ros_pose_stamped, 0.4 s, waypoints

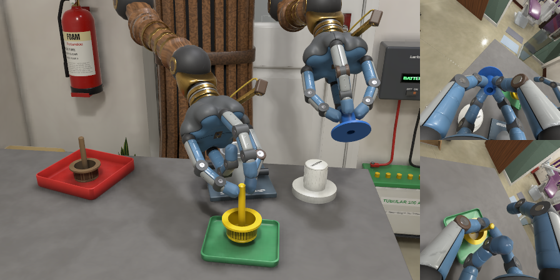R 869 -18 111, 80 24 -54, 28 -96 0, 7, tips 0 -15 179, 59 0 179, 0 12 177, 26 0 114. L 775 194 201, 82 -6 -57, 54 -27 80, 18, tips 0 19 179, 19 0 179, 0 -19 179, -19 1 178. Camera 1486 -118 470, -91 8 -40, 9 100 -1
right_pose: {position: {x: 0.8689, y: -0.0179, z: 0.1107}, orientation: {x: -0.870, y: -0.126, z: -0.472, w: 0.069}}
right_gripper: {position: 0.0069}
right_thumb: {thumb_x: 0.0000, thumb_y: -0.0148, thumb_z: 0.1787}
right_index: {index_x: 0.0592, index_y: 0.0000, index_z: 0.1791}
right_middle: {middle_x: -0.0004, middle_y: 0.0117, middle_z: 0.1770}
right_ring: {ring_x: 0.0260, ring_y: 0.0000, ring_z: 0.1137}
left_pose: {position: {x: 0.7746, y: 0.1942, z: 0.2008}, orientation: {x: 0.716, y: 0.524, z: 0.353, w: 0.297}}
left_gripper: {position: 0.0181}
left_thumb: {thumb_x: 0.0000, thumb_y: 0.0186, thumb_z: 0.1794}
left_index: {index_x: 0.0191, index_y: -0.0002, index_z: 0.1790}
left_middle: {middle_x: -0.0004, middle_y: -0.0191, middle_z: 0.1794}
left_ring: {ring_x: -0.0189, ring_y: 0.0006, ring_z: 0.1782}

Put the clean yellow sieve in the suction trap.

right_pose: {position: {x: 0.8122, y: -0.0347, z: 0.1561}, orientation: {x: -0.867, y: -0.149, z: -0.468, w: 0.081}}
right_gripper: {position: 0.0000}
right_thumb: {thumb_x: 0.0000, thumb_y: -0.0078, thumb_z: 0.1746}
right_index: {index_x: 0.0593, index_y: 0.0000, index_z: 0.1791}
right_middle: {middle_x: 0.0000, middle_y: 0.0048, middle_z: 0.1732}
right_ring: {ring_x: 0.0257, ring_y: 0.0000, ring_z: 0.1138}
left_pose: {position: {x: 0.7743, y: 0.1942, z: 0.2011}, orientation: {x: 0.716, y: 0.524, z: 0.353, w: 0.297}}
left_gripper: {position: 0.0032}
left_thumb: {thumb_x: 0.0010, thumb_y: 0.0083, thumb_z: 0.1744}
left_index: {index_x: 0.0041, index_y: -0.0003, index_z: 0.1706}
left_middle: {middle_x: 0.0007, middle_y: -0.0038, middle_z: 0.1715}
left_ring: {ring_x: -0.0088, ring_y: 0.0016, ring_z: 0.1726}
